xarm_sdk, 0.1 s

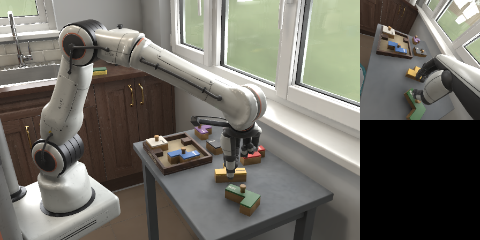R 414 -375 96, 1 2 -100, 82 58 2, 36, tips 21 38 177, 33 95 178, 9 95 178, -14 57 94, -30 56 85. Camera -263 -865 616, 64 66 -40, 71 -70 -3
arm.set_servo_cartesian([414.4, -375.4, 95.9, 179.1, -0.6, 125.2])
arm.set_gripper_position(222)
arm.move_thumb(21.5, 38.1, 176.6)
arm.move_index(33.5, 94.9, 178.1)
arm.move_middle(9.2, 95.1, 177.6)
arm.move_ring(-13.9, 56.7, 94.0)
arm.move_little(-30.5, 55.6, 84.7)

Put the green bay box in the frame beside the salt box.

arm.set_servo_cartesian([411.5, -414.8, 91.5, 179.7, 0.3, 123.7])
arm.set_gripper_position(221)
arm.move_thumb(21.7, 38.2, 176.6)
arm.move_index(33.4, 94.7, 178.0)
arm.move_ring(-14.0, 56.6, 93.9)
arm.move_little(-29.9, 55.6, 84.5)
